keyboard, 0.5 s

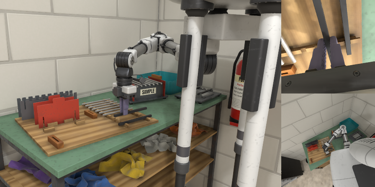R -63 351 1001, -1 100 0, 65 0 -76, 9. Base. Camera 413, 1 26 97, 100 -2 0

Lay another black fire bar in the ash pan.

> a12 r49 w102 q1 x9
